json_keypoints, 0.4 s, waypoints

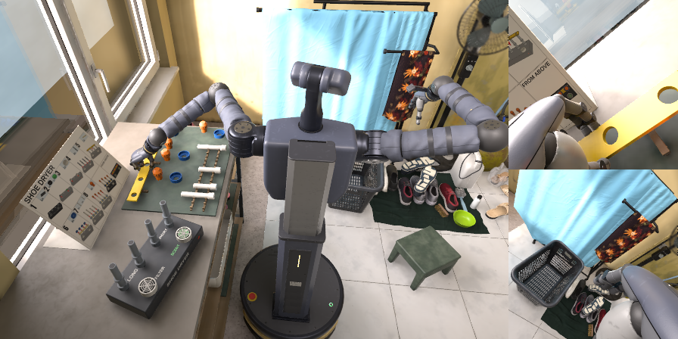R 411 -459 262, 0 0 -100, 100 0 0, 96, tips 15 -12 123, 21 106 124, 4 106 125, -13 107 122, -28 104 102. L 194 700 49, 0 0 -100, 1 -100 0, 36, tips 15 -22 124, 23 -73 125, 6 -73 125, -10 -40 60, -21 -40 54. Base. Camera -861 75 1113, 71 9 -70, 11 -99 -1
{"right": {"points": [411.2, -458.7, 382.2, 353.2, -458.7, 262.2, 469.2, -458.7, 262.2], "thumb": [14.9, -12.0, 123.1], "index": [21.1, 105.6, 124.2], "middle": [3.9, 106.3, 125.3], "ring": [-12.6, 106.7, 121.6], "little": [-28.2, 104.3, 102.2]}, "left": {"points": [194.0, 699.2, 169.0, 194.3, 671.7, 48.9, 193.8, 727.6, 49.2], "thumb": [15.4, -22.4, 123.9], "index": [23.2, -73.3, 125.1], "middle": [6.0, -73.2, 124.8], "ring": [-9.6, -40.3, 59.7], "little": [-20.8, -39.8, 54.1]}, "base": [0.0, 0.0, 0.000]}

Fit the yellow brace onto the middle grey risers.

{"right": {"points": [410.9, -459.5, 381.9, 352.9, -459.5, 261.9, 468.9, -459.5, 261.9]}, "left": {"points": [174.2, 700.3, 237.7, 179.6, 678.5, 118.1, 170.0, 718.7, 117.4], "thumb": [18.3, -54.9, 112.0], "index": [21.6, -54.9, 120.3], "middle": [5.5, -56.4, 118.9], "ring": [-10.1, -41.7, 56.4], "little": [-20.7, -40.0, 52.4]}, "base": [0.2, 0.0, 0.000]}
